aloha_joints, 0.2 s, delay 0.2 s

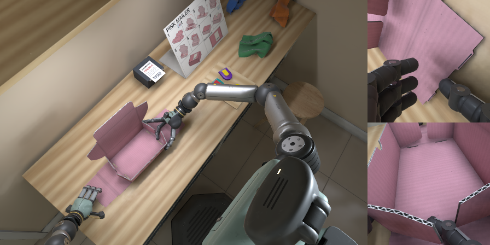R joints 47 48 -69 83 -40 33 127, 544 -91 854, 7 91 -41, 99 -10 -7, 126, tips 0 -69 144, 23 99 132, 0 104 128, -23 3 144. L joints 75 67 -102 96 -31 14 57, 567 280 848, 32 -57 -76, -36 67 -65, 24, tips 0 21 144, 23 -21 147, 0 -20 146, -23 -21 147. Torso joints 745. Base. Camera 215 185 1999, 23 -33 -91, -75 -66 5
[1.310, 1.174, -1.782, 1.670, -0.534, 0.252, 1.003, 0.19, 0.000, 0.021, 0.144, 0.023, -0.021, 0.147, 0.000, -0.020, 0.146, -0.023, -0.021, 0.147, 0.823, 0.834, -1.206, 1.451, -0.695, 0.568, 2.217, 1.00, 0.000, -0.069, 0.144, 0.023, 0.099, 0.132, 0.000, 0.104, 0.128, -0.023, 0.003, 0.144, 0.745, 0.000, 0.000, 0.000]

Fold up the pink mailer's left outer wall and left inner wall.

[1.309, 1.172, -1.822, 1.638, -0.459, 0.337, 1.023, 0.22, 0.000, 0.025, 0.147, 0.023, -0.021, 0.146, 0.000, -0.020, 0.146, -0.023, -0.021, 0.147, 0.831, 0.820, -1.219, 1.429, -0.707, 0.574, 2.207, 1.00, 0.000, -0.067, 0.145, 0.023, 0.093, 0.137, 0.000, 0.103, 0.128, -0.023, 0.016, 0.149, 0.743, 0.000, 0.000, 0.000]
